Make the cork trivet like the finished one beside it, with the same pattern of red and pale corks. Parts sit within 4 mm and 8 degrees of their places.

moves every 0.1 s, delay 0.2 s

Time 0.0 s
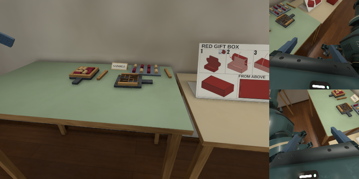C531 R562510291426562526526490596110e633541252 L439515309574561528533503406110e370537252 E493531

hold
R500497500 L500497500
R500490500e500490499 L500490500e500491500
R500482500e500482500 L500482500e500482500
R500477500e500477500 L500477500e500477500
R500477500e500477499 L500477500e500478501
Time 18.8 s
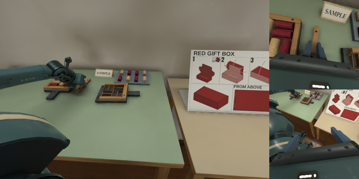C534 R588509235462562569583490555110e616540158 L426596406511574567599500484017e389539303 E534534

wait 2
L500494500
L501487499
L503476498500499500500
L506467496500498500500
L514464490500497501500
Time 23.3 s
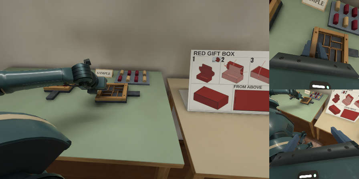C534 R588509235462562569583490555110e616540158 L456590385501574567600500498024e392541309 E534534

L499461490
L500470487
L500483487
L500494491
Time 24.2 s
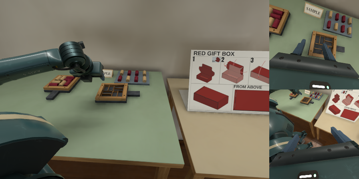C534 R588509235462562569583490555110e616540158 L456572379501574567600500498058e390539305 E534534

B498504495
B497510490
B495515484
B493520479
B491525473
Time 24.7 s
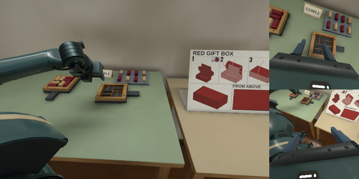C534 R588509235462562569583490555110e616540159 L456572379501574568600500498058e390539306 E534534

B490529469
B489532465
B488534463
B487537461
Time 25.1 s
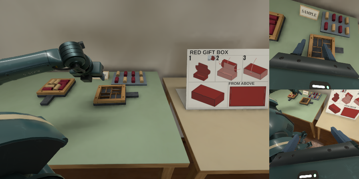C534 R588509235462562569583490555110e616540159 L456572379501574567600500498058e390539306 E534534

B487539459
B487539458
B487539458
B487538459
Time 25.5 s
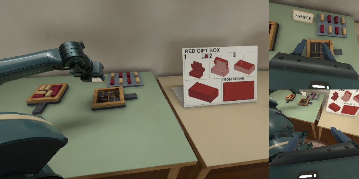C534 R588509235462562569583490555110e616540159 L456572379501574567600500498058e390539306 E534534

B487537460
B488535463
B489532466
B490528470
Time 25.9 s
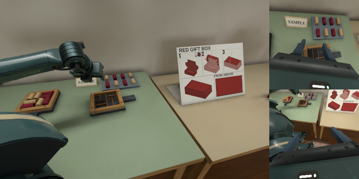C534 R588509235462562569583490555110e613540157 L456572379501574567600500498058e389539307 E534534

B491524473
B493519478
B495515484
B497510490
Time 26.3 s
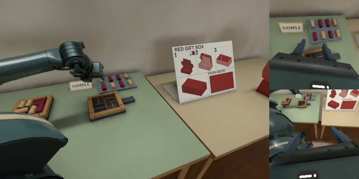C534 R588509235462562569583490555110e616540158 L456572379501574567600500498058e390539306 E534534

hold
hold
hold
hold
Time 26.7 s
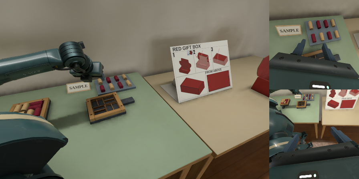C534 R588509235462562569583490555110e616540158 L456572379501574567600500498058e390539305 E534534

hold
L501500503500502500500
L502500506500505500500
L504501512500510500500
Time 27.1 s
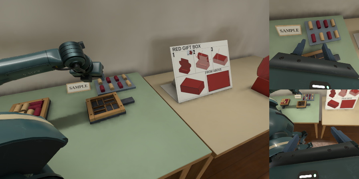C534 R588509235462562569583490555110e616540158 L456572379501574567600500498058e390539305 E534534

L505502518500514500500
L506503522500518500500
L507503524499520500500
L507503525500520500500
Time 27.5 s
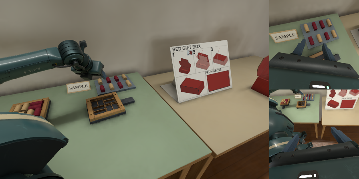C534 R588509235462562569583490555110e616540158 L457572385512574566598500482058e390539305 E534534

L508503525500520500500
L507504524500520500500
L508504524500520500500
L507504524500520501500
